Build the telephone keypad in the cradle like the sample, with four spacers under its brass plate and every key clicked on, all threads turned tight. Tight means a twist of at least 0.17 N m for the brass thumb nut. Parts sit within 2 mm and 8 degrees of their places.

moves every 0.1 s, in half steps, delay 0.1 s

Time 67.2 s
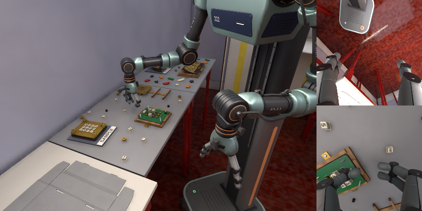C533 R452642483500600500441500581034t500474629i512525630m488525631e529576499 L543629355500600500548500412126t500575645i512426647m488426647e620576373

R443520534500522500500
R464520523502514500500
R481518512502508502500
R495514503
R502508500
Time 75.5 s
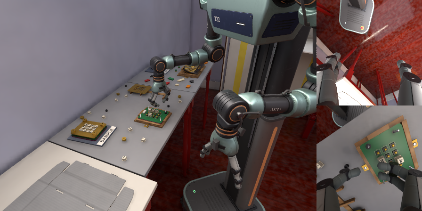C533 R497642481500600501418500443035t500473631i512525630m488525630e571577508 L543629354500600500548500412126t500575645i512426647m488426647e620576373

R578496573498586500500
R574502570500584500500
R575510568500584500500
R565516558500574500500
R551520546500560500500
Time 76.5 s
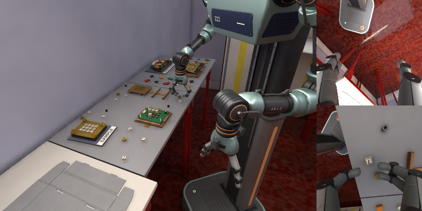C533 R526648509500600499414500550034t500474630i512525630m488525630e584547545 L543629355500600500548500412126t500575645i512426647m488426647e620576373

hold
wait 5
R500500498
hold
hold
hold
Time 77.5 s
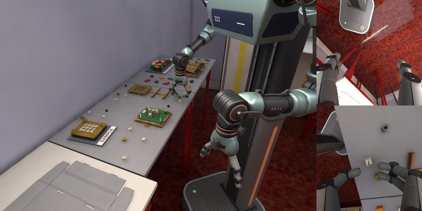C533 R526648509500600500414500550034t500474630i512525630m488525630e584548544 L543629355500600500548500412126t500575645i512426647m488426647e620576373

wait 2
R500504498500502500500t500505499i500495500m500496500
R500512498
R500522500500502500500m500496500
R500526500t500503500i500495500m500496500
R502522498i500495500m500496500
R502514498t500502500i500495500m500496500
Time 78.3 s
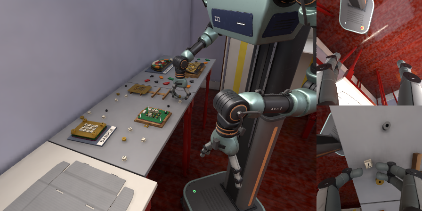C533 R526653509500600499414500552024t500479629i512520630m488521630e586552540 L543629355500600500548500412126t500575645i512426647m488426647e620576373

R500508500t500503500i500495500m500496500
Rt500503500i500495500m500496500
Rt500504500i500495500m500496500
Rt500504500i500495500m500496500
Rt500504500i500495500m500496500
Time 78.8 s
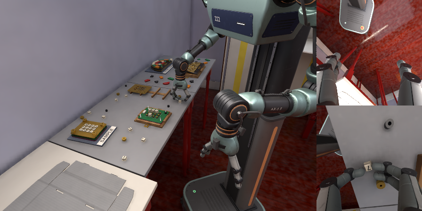C533 R526655509500600499414500551014t500483629i512512630m488515630e586554538 L543629355500600500548500412126t500575645i512426647m488426647e620576373

Rt500504500i500495500m500496500
Rt500499500i500500499m500496501
Ri500500499m500496500
Rm500495500
Rm500495500
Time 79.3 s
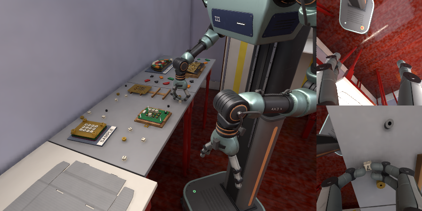C533 R526655509500600500414500551009t500484630i512510631m488510631e586554538 L543629355500600500548500412126t500575645i512426647m488426647e620576373

Rt500502499i500499500m500500499
Rt500505498i500497499m500500499
Rt500506500i500495500m500498500
Rt500502499i500499499m500499500
R500496500t500503498i500497498m500498500
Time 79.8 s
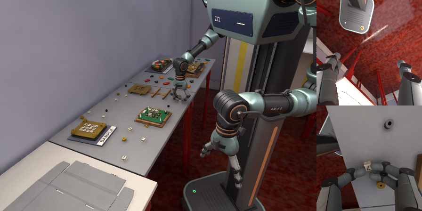C533 R526655509500600499414500551006t500485630i512511632m488506630e586554538 L543629355500600500548500412126t500575645i512426647m488426647e620576373

R500490500
R500478498t500504499i500495498m500498500
R497460495502496500500t500503499
R489448487500490500500
R472452469500472500500
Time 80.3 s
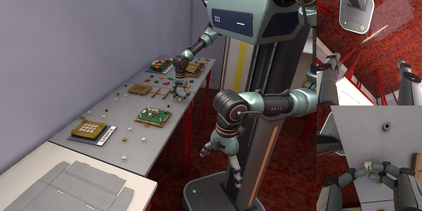C533 R526650508500600500414500550005t500486630i512511632m488504630e585550542 L543629355500600500548500412126t500575645i512426647m488426647e620576373

R452460450500452500500
R434472430500436500500
R424486417500426500500
R421494413502422498500
R420498410502420500500
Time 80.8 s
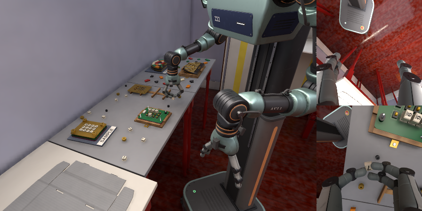C533 R512641494500600499400500505005t500486630i512511632m488504630e581565529 L543629355500600500548500412126t500575645i512426647m488426647e620576373

R419498412500420500500
R422498419500422500500
R429500425500428500500
R441504435500438500500
R459508454500456502500
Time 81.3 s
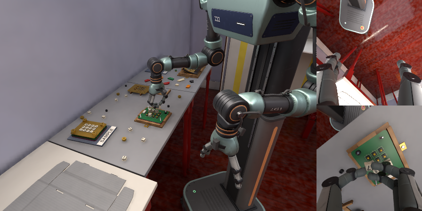C533 R488641468501600500426500432005t500486630i512511632m488504630e563582489 L543629354500600500548500412126t500575645i512426647m488426647e620576374

R477514474500474502500
R490518490
R498518500500496500500
R502514502
R502508502
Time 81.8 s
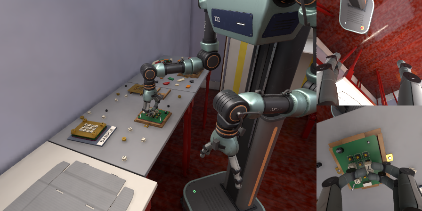C533 R483645463500600500439500420005t500486630i512511632m488504630e559582485 L543629354500600500548500412126t500575645i512426647m488426647e620576373

hold
R502500500
hold
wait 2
Ri500494497
hold
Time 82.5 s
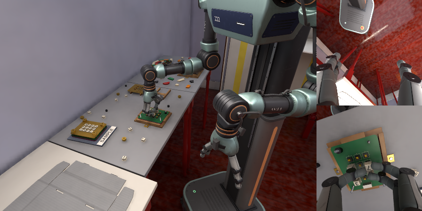C533 R483647463500600500439500420005t500486630i512511632m488504630e559582485 L543629354500600500548500412126t500575645i512426647m488426647e620576373

R502498502
hold
hold
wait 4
R502502500500494500500
R504504501500490500500
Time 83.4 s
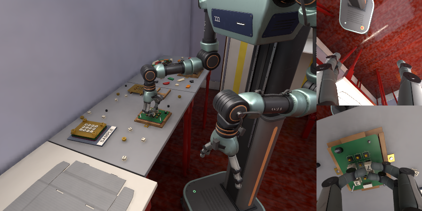C533 R483647463500600500439500420005t500486630i512511632m488504630e559582485 L543629354500600500548500412126t500575645i512426647m488426647e620576373

R504506499500492502500
R502506498
R502502500500500500500
hold
hold
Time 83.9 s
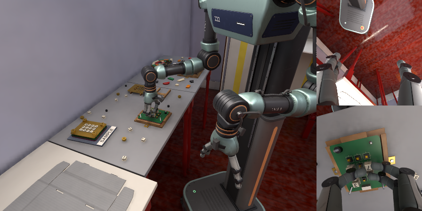C533 R484648463500600500444500417005t500486630i512511632m488504630e560582485 L543629354500600500548500412126t500575645i512426647m488426647e620576373

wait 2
R502500500500498500500t500501499i500497498
Rt500501500i500499500
Rt500498500i500502500m500502500
R502498500500502500500t500497500i500503500m500504500
Rt500495500i500505500m500505500
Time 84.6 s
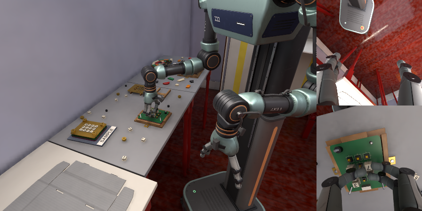C533 R484648463500600500444500417005t500485630i512511632m488503630e560582485 L543629354500600500548500412126t500575645i512426647m488426647e620576373

R500494500500500500500t500492500i500508500m500513501
R491484494500492500500t500489499i500512499m500516500
R479472485500480500500t500493499m500516501
R452468467500458500500
R429472449500438500500
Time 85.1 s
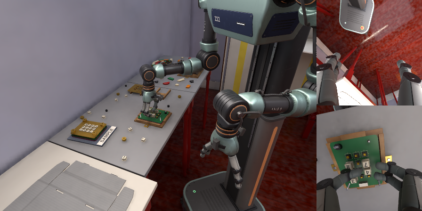C533 R481645462500600500450500414030t500474630i512522631m488519630e557582483 L543629355500600500548500412126t500575645i512426647m488426647e620576373

R414484438500426500500i500501500m500503500
R408498434500422500500
R417510440500426500500
R435520451498440500500
R461522471498462502500
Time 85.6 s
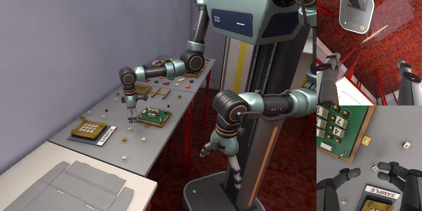C533 R459643446501600501514500401035t500474629i512525631m488525630e534578470 L543629354500600500548500412126t500575645i512426647m488426647e620576373

R481520485500478502500
R493516496500490502500
R500510500
hold
hold
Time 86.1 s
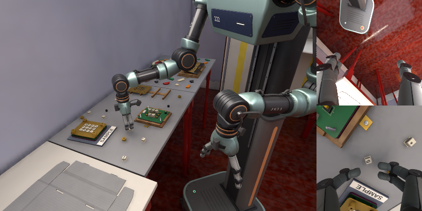C533 R453648441500600500533500406035t500474629i512525631m488525630e526575467 L543629355500600500548500412126t500575645i512426647m488426647e620576373

hold
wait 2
R502504502500498500500t500506500i500495500m500495500
R503512505
R503522505i500495500m500495500
R503526503t500503500i500495500m500495500
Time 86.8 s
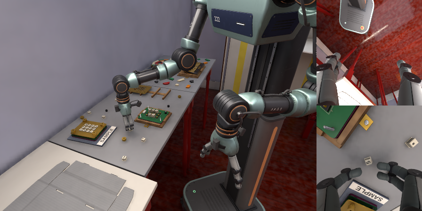C533 R453650442500600500534500406026t500478629i512522631m488521630e526575468 L543629354500600500548500412126t500575645i512426647m488426647e620576373

R502522502i500495500m500495500
R502514500t500502500i500495500m500495500
Rt500503500i500495500m500495500
R502500500t500503500i500495500m500495500
Rt500504500i500495500m500495500
